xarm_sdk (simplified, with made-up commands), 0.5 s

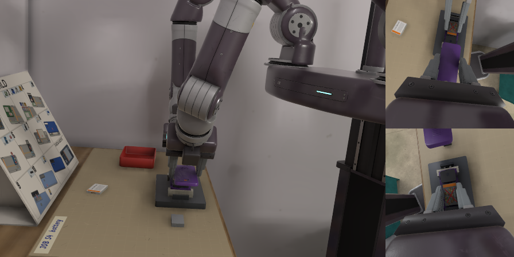R 371 -150 67, 19 57 -80, 94 -33 -1, 33. L 413 -24 122, -20 -61 -76, -94 33 -1, 47. Base. Camera 761 760 391, -41 -89 -21, -91 40 8
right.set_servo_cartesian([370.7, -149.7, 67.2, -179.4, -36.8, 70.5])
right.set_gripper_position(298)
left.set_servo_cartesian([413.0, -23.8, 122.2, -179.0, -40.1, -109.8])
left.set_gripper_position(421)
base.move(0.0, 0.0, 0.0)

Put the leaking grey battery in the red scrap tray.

right.set_servo_cartesian([372.3, -160.4, 89.5, -179.3, -36.8, 68.4])
right.set_gripper_position(224)
left.set_servo_cartesian([413.1, -23.8, 122.1, -179.0, -40.1, -109.8])
left.set_gripper_position(331)
